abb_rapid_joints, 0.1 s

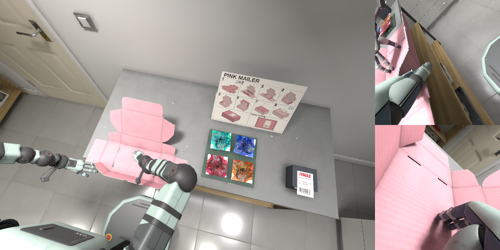R joints 86 18 37 95 -2 14 -84, 431 -20 812, 0 2 -100, 47 88 2, 81, tips 12 -9 103, 17 88 105, 2 94 104, -10 91 102. L joints 104 56 14 115 2 -3 -125, 308 262 830, -5 12 -99, -23 97 13, 25, tips 47 -87 62, 22 -120 81, 4 -129 86, -14 -121 83. Torso joints 836. Base. Camera 290 -317 1819, 38 10 -92, 25 -97 0
T_ROB_R: MoveAbsJ [86.1,17.6,36.9,95.1,-2.2,14.3,-84.2], vmax, fine, tool0;
T_ROB_R: g_MoveTo 80.6;
T_ROB_R: Set_thumb [12.3,-9.4,103.3];
T_ROB_R: Set_index [17.4,87.5,104.8];
T_ROB_R: Set_middle [1.7,93.7,103.8];
T_ROB_R: Set_ring [-10.0,90.6,101.8];
T_ROB_L: MoveAbsJ [103.9,55.7,13.7,114.8,1.9,-3.0,-124.6], vmax, fine, tool0;
T_ROB_L: g_MoveTo 24.9;
T_ROB_L: Set_thumb [46.9,-87.1,62.3];
T_ROB_L: Set_index [22.2,-120.5,81.1];
T_ROB_L: Set_middle [3.6,-128.7,85.8];
T_ROB_L: Set_ring [-13.5,-121.0,82.8];
Set_torso [835.5];
Set_base [0.0,0.0,0.0];

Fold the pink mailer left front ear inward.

T_ROB_R: MoveAbsJ [85.7,17.0,36.7,94.5,-1.3,13.8,-83.7], vmax, fine, tool0;
T_ROB_R: Set_thumb [12.9,-9.8,103.2];
T_ROB_R: Set_index [17.8,88.2,104.2];
T_ROB_R: Set_middle [3.7,89.0,105.5];
T_ROB_R: Set_ring [-10.1,90.5,101.8];
T_ROB_L: MoveAbsJ [106.2,50.0,17.4,114.0,6.4,-3.5,-113.9], vmax, fine, tool0;
T_ROB_L: g_MoveTo 25.0;
T_ROB_L: Set_thumb [47.3,-87.8,62.6];
T_ROB_L: Set_index [22.3,-120.4,81.2];
T_ROB_L: Set_middle [3.7,-128.5,85.9];
T_ROB_L: Set_ring [-15.5,-122.0,81.8];
